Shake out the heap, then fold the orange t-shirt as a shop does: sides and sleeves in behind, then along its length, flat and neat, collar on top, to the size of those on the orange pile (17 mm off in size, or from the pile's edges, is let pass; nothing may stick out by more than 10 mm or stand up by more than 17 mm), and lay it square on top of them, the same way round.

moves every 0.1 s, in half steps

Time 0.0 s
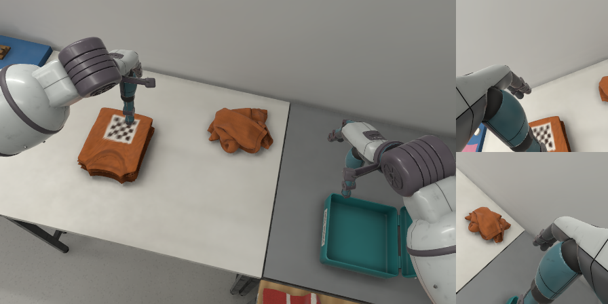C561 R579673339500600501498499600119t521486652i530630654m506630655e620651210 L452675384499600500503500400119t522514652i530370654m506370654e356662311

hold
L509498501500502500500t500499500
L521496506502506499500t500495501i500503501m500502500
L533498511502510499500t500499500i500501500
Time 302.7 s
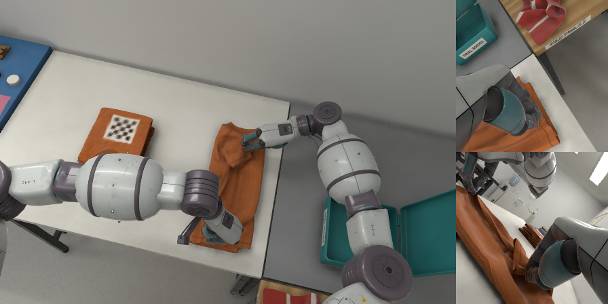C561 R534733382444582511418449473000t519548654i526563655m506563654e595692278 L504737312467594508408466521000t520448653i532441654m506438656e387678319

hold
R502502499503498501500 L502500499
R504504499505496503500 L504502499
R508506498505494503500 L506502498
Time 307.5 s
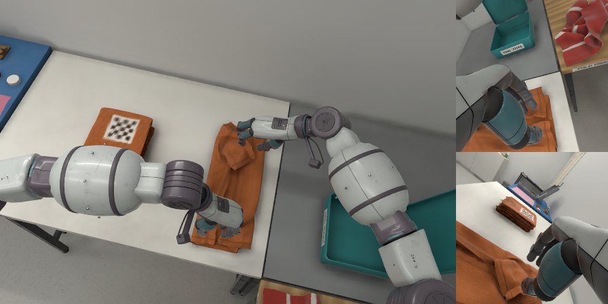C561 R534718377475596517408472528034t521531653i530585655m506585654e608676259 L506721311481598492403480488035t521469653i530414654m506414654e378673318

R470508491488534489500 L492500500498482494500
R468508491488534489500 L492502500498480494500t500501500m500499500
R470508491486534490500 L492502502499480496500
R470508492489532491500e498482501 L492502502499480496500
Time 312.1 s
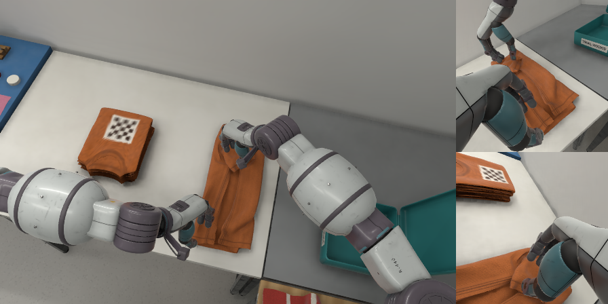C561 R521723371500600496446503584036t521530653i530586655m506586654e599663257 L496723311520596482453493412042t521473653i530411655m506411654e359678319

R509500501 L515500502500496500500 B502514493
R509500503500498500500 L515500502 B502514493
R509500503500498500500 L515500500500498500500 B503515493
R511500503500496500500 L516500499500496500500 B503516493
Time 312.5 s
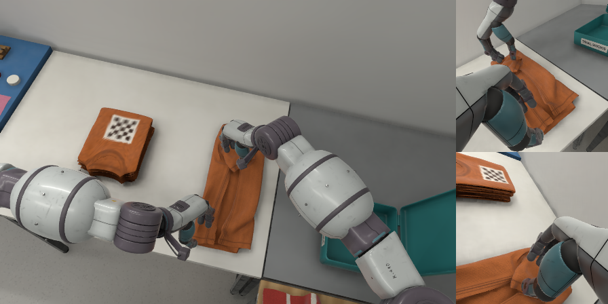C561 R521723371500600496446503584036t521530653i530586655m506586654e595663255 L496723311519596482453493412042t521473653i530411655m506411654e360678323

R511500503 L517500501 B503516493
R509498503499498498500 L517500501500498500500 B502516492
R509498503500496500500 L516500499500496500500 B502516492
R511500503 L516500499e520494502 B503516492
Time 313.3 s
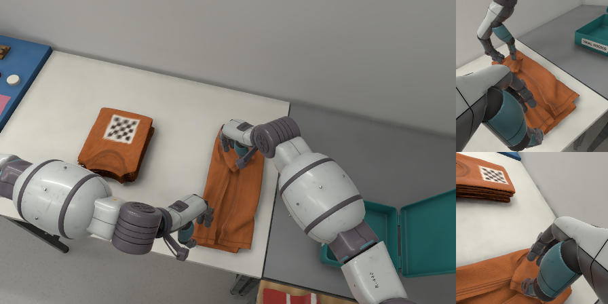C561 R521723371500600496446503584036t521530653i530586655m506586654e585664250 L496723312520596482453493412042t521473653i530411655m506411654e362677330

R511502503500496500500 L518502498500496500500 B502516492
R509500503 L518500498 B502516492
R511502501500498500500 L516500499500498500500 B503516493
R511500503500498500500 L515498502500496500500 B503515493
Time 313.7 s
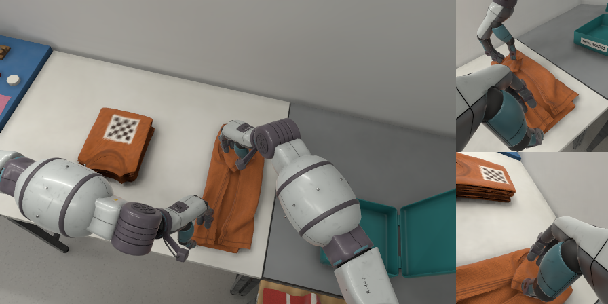C561 R521723371500600496446503584036t521530653i530586655m506586654e579664247 L495723311520596482453493412042t521473653i530411655m506411654e362677334

R508500506500496500500 L515500502 B503515493
R509500503 L515500502500498500500 B502514493
R511498501500498500500 L515500500500498500500 B502513493
R509498501500498500500 L514500498 B502513494
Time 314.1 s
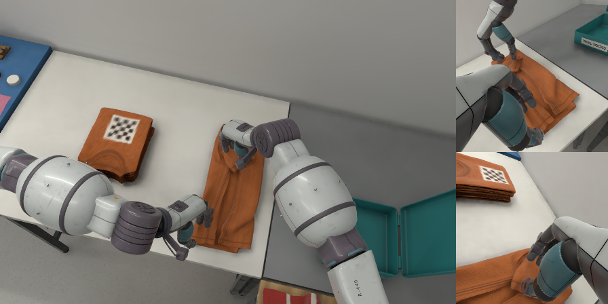C561 R521723371500600496446503584036t521530653i530586655m506586654e575664246 L495723312519596482453493412042t521473653i530411655m506411654e363677336

R509500501500498500500 L515500500500498500500 B502512494
R505502503 L511500503 B502511495
R507500502500498500500 L511500501500498500500 B502510495
R507500502 L510500499 B501510496
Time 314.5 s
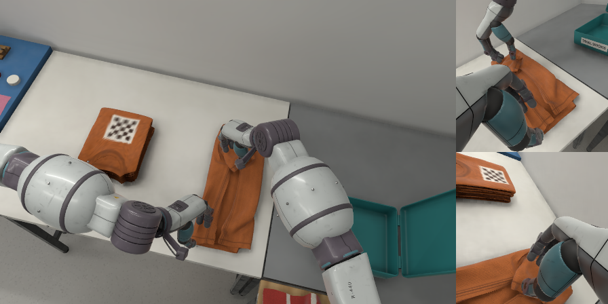C561 R520723371500600496446503584036t521530653i530586655m506586654e571665244 L495723312519596482452493412042t521473653i530411655m506411654e364677338

R507500502500498500500 L508500500500498500500 B501509496
R504500501 L506500500 B501507496
R504500501 L506500500500498500500 B501506497
R504502501 L506500500 B501505498
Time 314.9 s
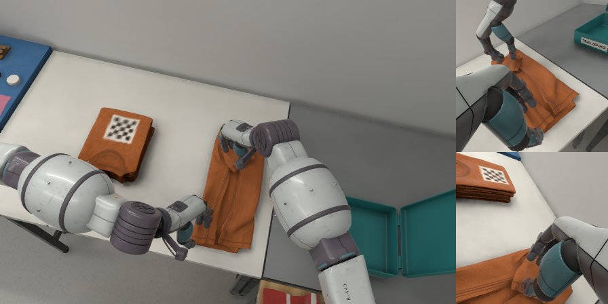C561 R520723371500600496446503584036t521530653i530586655m506586654e568665244 L495723311519596482453493412042t521473653i530411655m506411654e364677339

R503502501500498500500 L504500501 B501504498
R501500502 L503500501 B501503498
Le500494500
R502500499 L502500499
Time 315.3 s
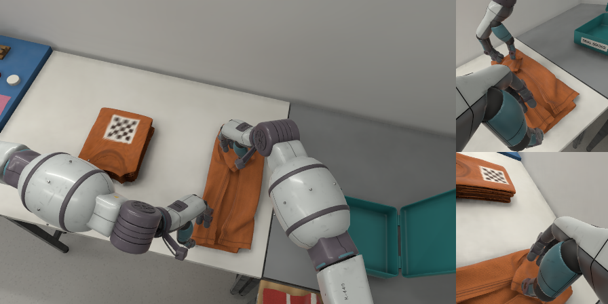C561 R520723371500600496446503584036t521530653i530586655m506586654e567665244 L495723312519596482452493412042t521473653i530411655m506411654e364676340

hold
hold
hold
R499500498
R503500484501504502500i500501500 L500502500502500499500
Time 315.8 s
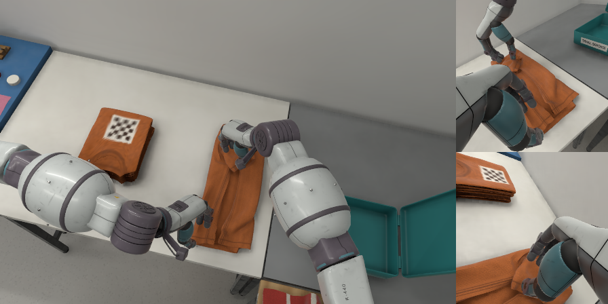C561 R520723371500600496446503584036t521530653i530586655m506586654e567665243 L495723312519596482452493412042t521473653i530411655m506411654e364676340

R507498469499508504500t500499500m500501500 L499504498504498499500
R512496457500510506500i500501500 L499504496504498499500
R512496452500512506500t500498500i500501500m500501500 L499504496504498499500
R512498446500514506500i500501500m500501500 L499506496503498497500
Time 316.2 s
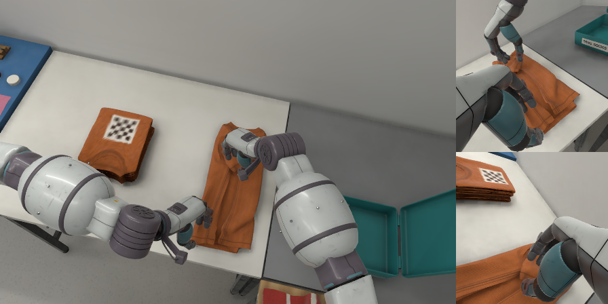C561 R522723362496600497452501588038t521529653i530587655m506587654e570666234 L495724311520597485453496412042t521473653i530411655m506411654e365676340

R513498441500516506500i500501500m500501500 L499506496505498496500
R515498439499516509500i500501500m500501500 L499508496506498498500
R516496436499516509500t500499500i500501500m500501500 L498506494506498498500
R514498437499516509500i500501500m500501500 L499506496505496496500
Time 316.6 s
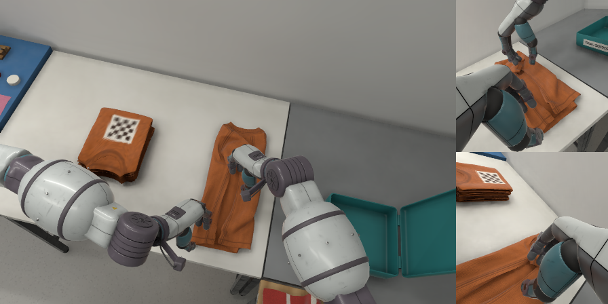C561 R525722349490600497463499593040t521528653i530588655m506588654e573669218 L495725311523597489455500411042t521473653i530411655m506411654e365677340

R512498438500516508500 L499506496505496496500
R511498440500514508500 L499508496506498498500
R510500445500514506500 L498508494506498498500
R507502448500514506500 L499508496506496498500
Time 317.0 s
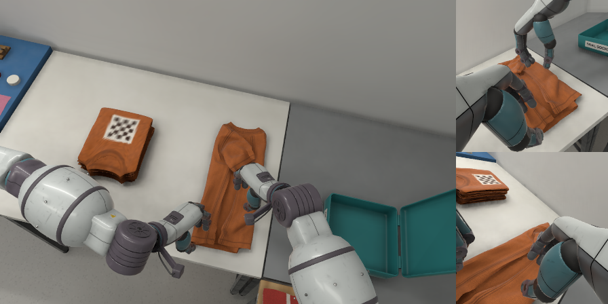C561 R527722336485599500474496597041t521527653i530589655m506589654e574673202 L495727310525597493457505410042t521473653i530411655m506411654e365678340

R504506446502514506500 L497508497506496498500
R504510444502514506500 L499506496505498496500
R504512444502514508500 L498506494505498496500
R502514445504514507500e490522428 L499508496506498498500
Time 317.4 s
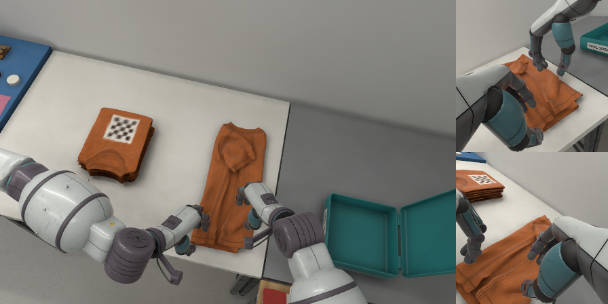C561 R528724324480598503485494599041t521527653i530589655m506589654e573680186 L494728309528596497459509409042t521473653i530411655m506411654e366679340

R502516445504516505500 L499508496506498498500
R502518447502514506500 L499506496506498498500
R501518449504514505500 L499504496506498498500
R500518454504512505500 L499506498503498497500e506496498
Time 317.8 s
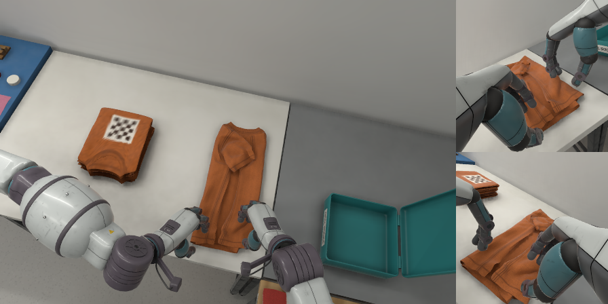C561 R528727313477597509497490599041t521527653i530589655m506589654e569684171 L494730309529596502460514409042t521473653i530411655m506411654e367680340

R500516458502510506500 L499506498503498497500e504496499
R500514466501510504500 L497504499504498499500e506500498
R502512472501508502500
R501506483501504502500 L500502500
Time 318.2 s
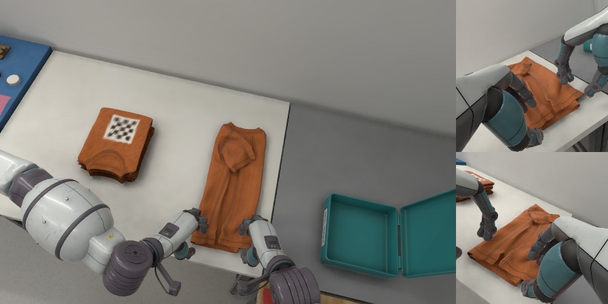C561 R528730305475596512505488599041t521527653i530589655m506589654e566688160 L494730308530595504462516409042t521473653i530411655m506411654e368680339

hold
hold
hold
hold
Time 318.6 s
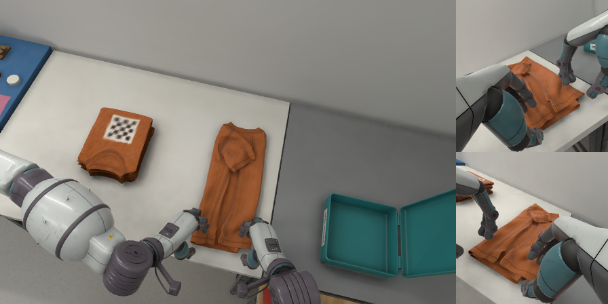C561 R528731304475596513505488599041t521527653i530589655m506589654e565688159 L494731308530595504462516409042t521473653i530411655m506411654e368680339

R501508502 L501506502
R501516504 L501514502
R499522504 L501522504
R499524504 L501524504
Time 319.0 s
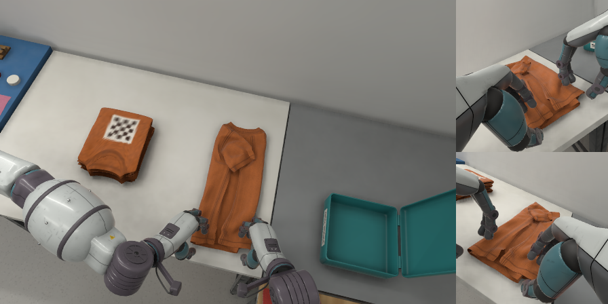C561 R528733305474596512505488599041t521527653i530589655m506589654e565688160 L494733309530595504462516409042t521473653i530411655m506411654e368682339

R501524504 L501524504
R499524504 L501524504e502508499
R499524504e503494503 L501524504
R499522504e503492503 L501522502
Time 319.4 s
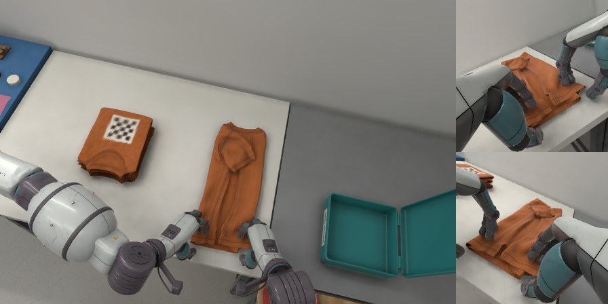C561 R528739306474596512505489599041t521527653i530589655m506589654e566687161 L494739310530595504462516409042t521473653i530411655m506411654e368684339

R499516504e502494508 L501518502
R501514504t500502500i500498500m500499500 L501512502t500498500i500501500m500502500
R502516506t501502500 L503508503m500501500
R500516506t501507499i500495499m500498500 L504506507t500493499i500504499m500502499
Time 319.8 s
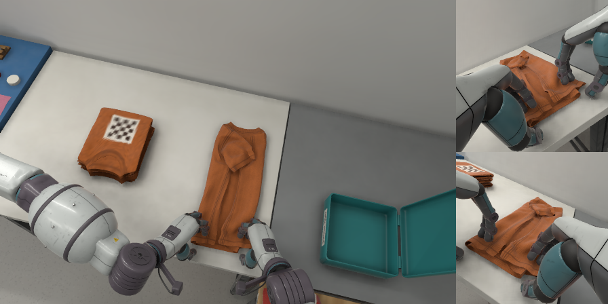C561 R529740306475596512505489599041t521527653i530588655m506588654e567686163 L494741310530595504462516409040t521472653i530411655m506412654e368686339

R500516508t501515497i500491498m500496499 L505506509t501486497i499509498m500504498
R501516510t501518497i500490498m500495499 L503506510t501484497i499510498m500505499
R501512510t501520495i500489497m500494498 L502502508t501482496i500512498m500507499
R500510506t501513497i500492498m500495500 L504500507t501484496i500511498m500507499
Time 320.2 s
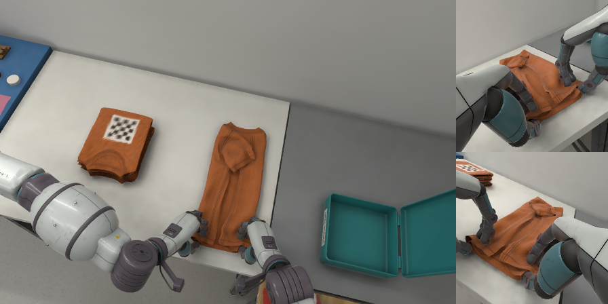C561 R528741309475596512505489599015t523544650i530576652m506582652e567686164 L495742311530595504462516409015t523455650i529423652m506417653e367686339

R501508504t501513496i499491497m500495500 L504500505t501487496i500509498m500507499
R501506504i499492498m500495500 L504500505t501491497i500507498m500507499
R501506504t501508498i500493499m500495500 L502500506t501493498i500507498m500506499
R502506506t501508498i500493499 L502500506t501492498i500508498
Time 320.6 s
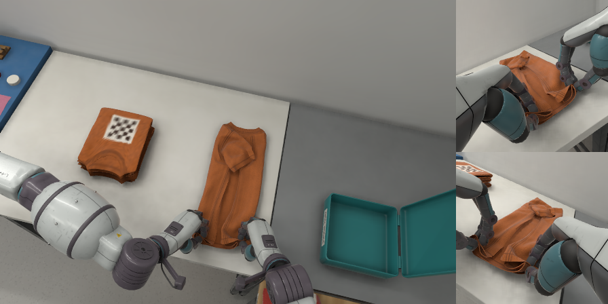C561 R529741309475596513505488599002t523552648i529571651m506576651e567686165 L496741312530595504462516409001t523447648i530428652m506425652e367686339

R500506506t501509497i500491498m500496501 L502500506t500491498i500509498m500504500
R499506504t501511497i500490497m500497501 L504500505t500490497i500511497m500504500
R501506504i500489497m500497501 L504502505t500489496m500504500
R501508504t501512496 L504502505t501488495i499513496m500504499
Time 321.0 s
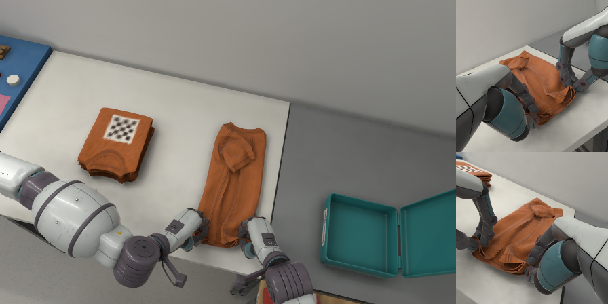C561 R529741311475596513505488599000t523552649i530571653m506571651e568686166 L496741314530595504462516409000t523447649i530428653m506430652e367686339

R501508504t501513495i499487496m500497501 L502502506
R501506504t501514495m500498501 L502500506t501487495
R501506504i499487495 Li500513495m501503499
R501508502t501515494i500486495m500499500 Lt501486495i500514495
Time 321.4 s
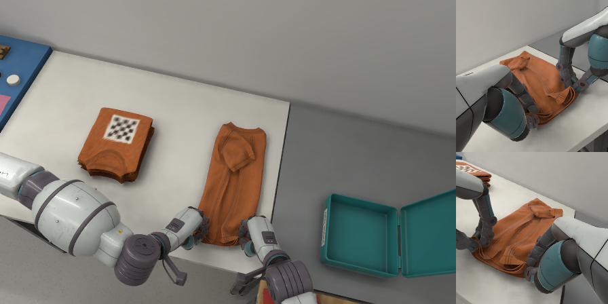C561 R529741312475596513505488599000t523551650i529571653m506568651e568686167 L496741314530595504462516409000t523447649i529429653m506431651e367686339

Rt501516494m500499500 L503502501
hold
Lt501485494m500503499
Ri499485495m500498501 Li499515495
hold
Rt501516494 Lm500504499
Rt501517493i499485494m500498500 Lt501484494
Rt501518493 Li499515494
Ri499484494 Lm500504499
Lt501483493i500516494
L501502502i500516494
L501504502m500504498
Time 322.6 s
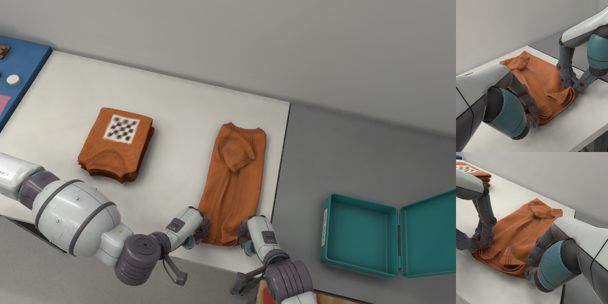C561 R529741312475596513505488599000t523551651i530570654m506567651e568686167 L496741315530595504462516409000t523447651i530429654m506433653e367686339

hold
hold
R501500502 L501496504e500490500
R501492504 L502486508e500486500
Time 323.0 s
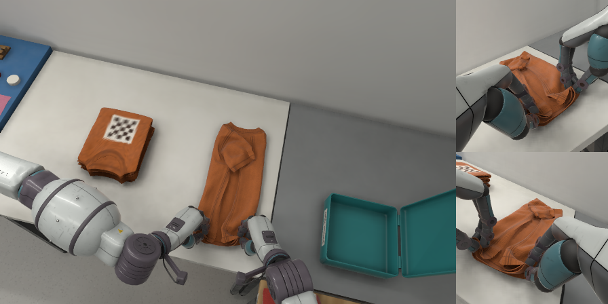C561 R529740312475596513505488599000t523551651i530570654m506567652e568685167 L497741315530595504462516409000t523447651i530429654m506433652e367686339

R501484504m500497500 L502478508498500501500e498486501
R499476503t501519493 L500474506e498486501
R499468503 L500470508498500501500e496482501
R502466506i499483493m500497498 L501466510496500501500e494478502
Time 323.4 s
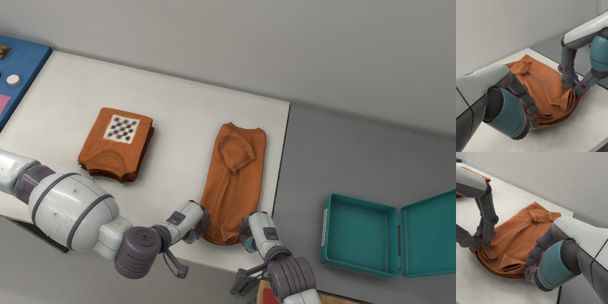C561 R529734313475596513505488599000t523552651i530571655m506567652e569685168 L497735317530595503462515409000t523447651i530429654m506433652e366682340

R502464508498500501500t501519492m500496498 L502466512e492476502
R501466510i500482493 L500466515498502501500e490478503
R502464512 L501464516498502501500e494478500
R502466512 L502464518496502501500e494478500
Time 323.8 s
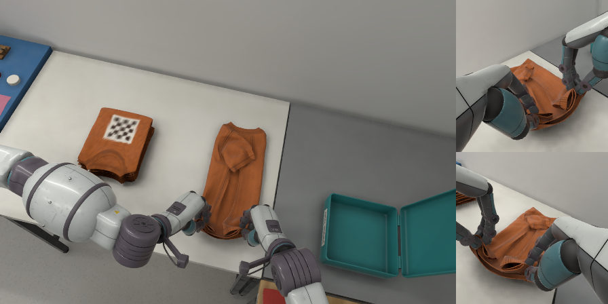C561 R529728315474596512505489599000t523552651i530570655m506566652e569685171 L497728319529596501461513409000t523447651i530429654m506433652e365677340

R502464514 L504466520496500501500
R502470514 L504470520
R503472516 L504472520498500501500
R504478513497500499500 L502478520
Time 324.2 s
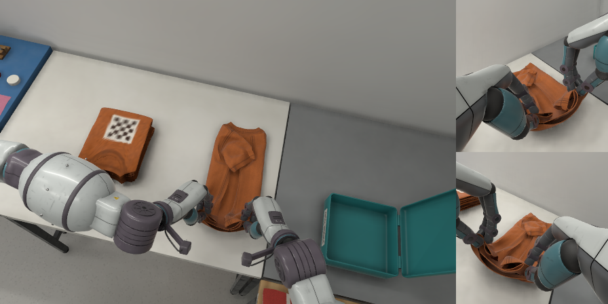C561 R530721318474596512505489599000t523552651i531570655m506566652e570684174 L498721324528596499461511409000t523447651i530429654m506433652e364674340

R503486510 L502488512
hold
hold
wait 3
L497498499
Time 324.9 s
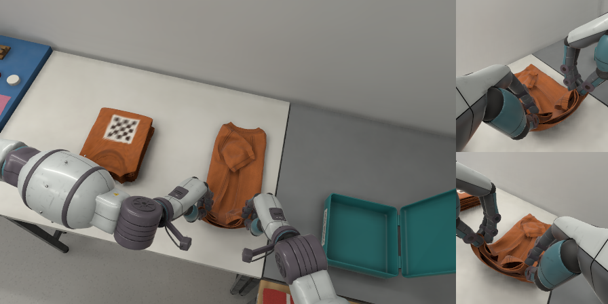C561 R530719319475596511505490599000t523552651i531570655m506566652e571683176 L498720325528596499461510409000t523447651i530429654m506433652e363673340

hold
hold
hold
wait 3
R501488510 L503488510499502503500
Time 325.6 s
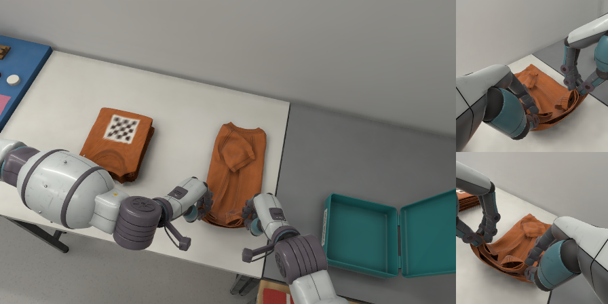C561 R530719319475596511505490599000t523552651i531570655m506566652e571683176 L498719325528596499461510409000t523447651i530429654m506433652e363673340

R505476522498498501500 L505476522497502503500
R505468530496498501500 L505468530e496478499
R506466534496498499500 L506466532496502501500e497478499
R506462534496498499500 L506462534496502501500e497478499
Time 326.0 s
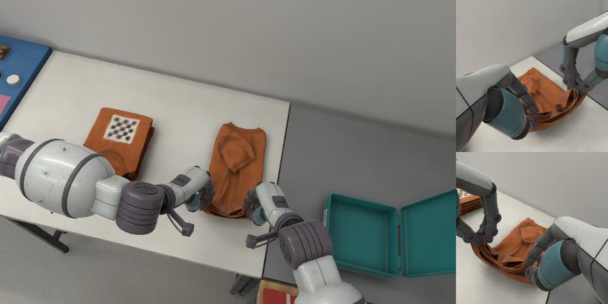C561 R531713324474596508504492600000t523552651i531570655m506566652e573680183 L499713331526596496459508409000t523447651i530429654m506433652e363669340

R507462536496500499500 L507462536496500501500e496480499
R507466537496500499500 L509464537496500501500
R508470539494498500500 L508468539494502502500
R509474543494498500500 L509474543494502502500
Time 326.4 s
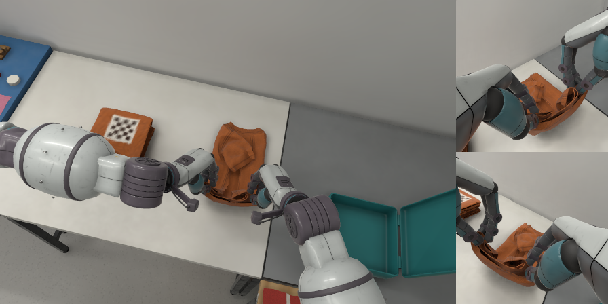C561 R533705332474597504503496600000t523552651i531570655m506566652e574675194 L501706338525597492458503409000t523447651i530429654m506433652e363666340

R510476547494498500500 L510476547494502502500
R509478550494498500500 L512478551494502502500e508486498
R512478551493498498500 L510478553494502502500e508486498
R510480553493498498500 L511480555492502502500
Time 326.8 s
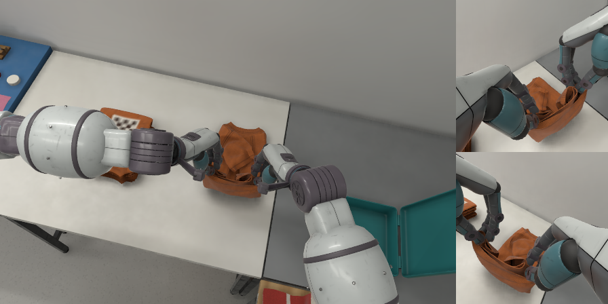C561 R535700342474597499501502600000t523552651i531570655m506566652e574669207 L503700349523597487457498410000t523447651i530429654m506433652e364663339

R511484555492500500500 L511484555492502502500
R511488555492500500500e493482565 L513488555493502504500
R510492553494498500500 L512494551495502504500
R511502549493498498500 L511500549494502502500
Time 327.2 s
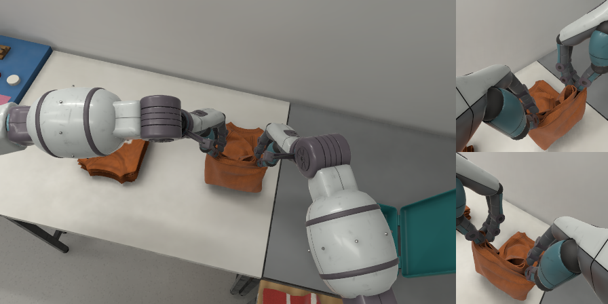C561 R537698354474596492500508600000t523552651i531570655m506566652e572664222 L505698360519596481455491411000t523447651i530429654m506433652e369664339

R511504549493498498500 L511506549494500502500
R509512550494498500500 L511512549494500502500e526502496
R511520549494498500500 L511518549494502502500
R511524549493498498500 L511522549494502502500
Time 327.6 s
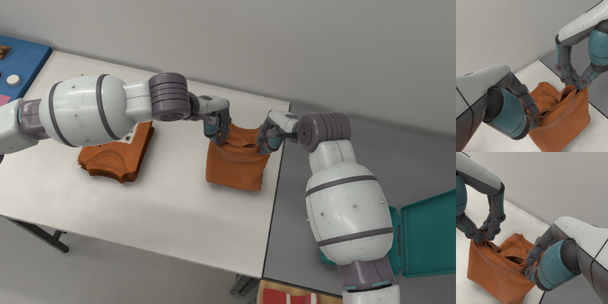C561 R539700365474596486498514599000t522552651i531570655m506566652e570661234 L507700371517595476454486412000t523447651i530429654m506433652e374665338

R511526549493498498500 L511528549495502504500
R510528545494498500500 L510528547495502504500
R511528543494500500500 L511528543494502502500e531500492
R510526539494500500500 L510528539494500502500e527486492
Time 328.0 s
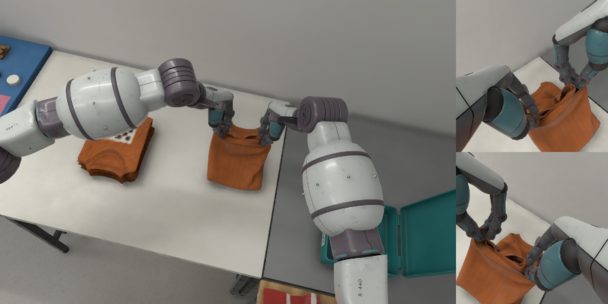C561 R542706374474595480497520598000t522552651i531570655m506566652e565659246 L510706381514594470453480414000t523447651i530429654m506434652e382668336

R507522536496498499500 L509522535496500501500e531492492
R505520530496498499500 L505518530498500501500
R503514524497500499500 L505514524498500501500
R502510512 L502510514
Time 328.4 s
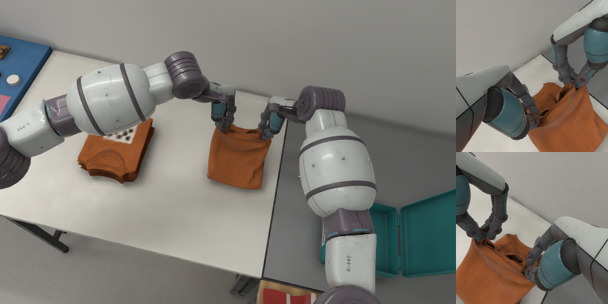C561 R543710381474594476496523597000t522552651i531570654m506566652e562660255 L511710387513594467453477415000t523447651i530429654m506434652e388668334

hold
hold
hold
hold
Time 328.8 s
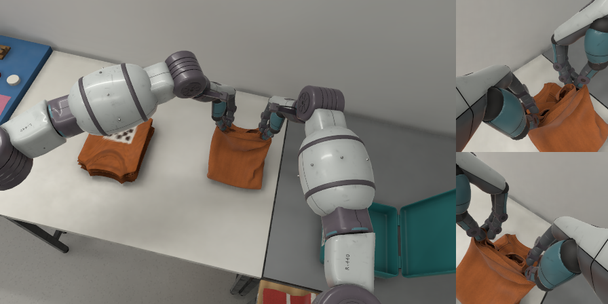C561 R543711381475594477496523597000t522552651i531570654m506566652e562660255 L511711388513594467453477415000t523447651i530429654m506434652e388668334

hold
hold
hold
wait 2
R502500508498498501500 L500502508
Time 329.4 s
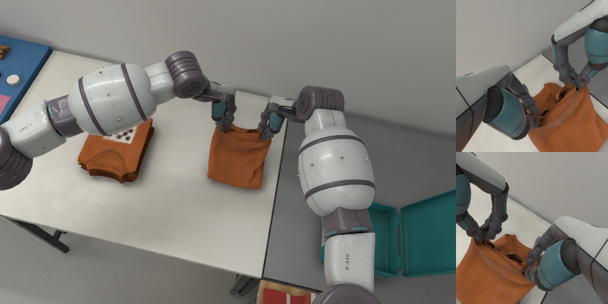C561 R543711381475594477496523597000t522552651i531570654m506566652e562660255 L511711388513594467453477415000t523447651i530429654m506434652e388668334

R505502517 L503502516
R505504524496500499500 L505504522
R505504524496500499500 L503504524501500497500
R505502522 L504504526
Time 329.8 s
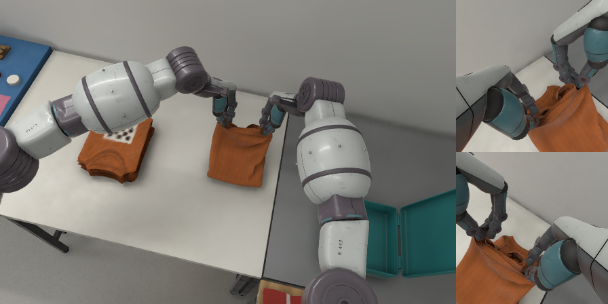C561 R544711386475593474495526596000t522552651i531570654m506566652e559659261 L512712393514594468453477415000t523447651i530429654m506434652e391669333

R507504521498500501500 L505504524501500497500
R507510521497500499500 L507510521501500497500
R505518522497498499500e484514530 L505518522501498497500e505506496
R505526522 L503526522501498497500e510512497
